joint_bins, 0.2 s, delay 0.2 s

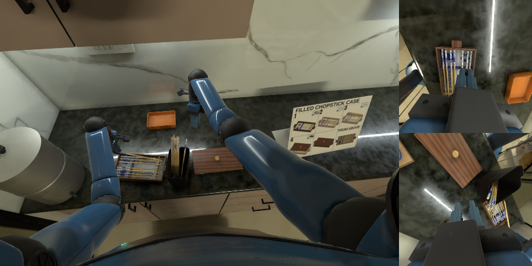R joints -15 50 37 10 -102 134, 613 -38 1029, -29 9 -95, -83 46 30, 20. L joints 16 18 81 -1 -96 57, 540 347 953, 5 2 -100, 96 -29 4, 5. Torso joints 833. Base. Head -6 57. Camera 99 -7 1745, 54 -5 -84, -10 -100 0

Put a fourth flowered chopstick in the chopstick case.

128 126 131 128 126 128 55 130 128 115 126 140 133 0 128 128 128 128 128 128
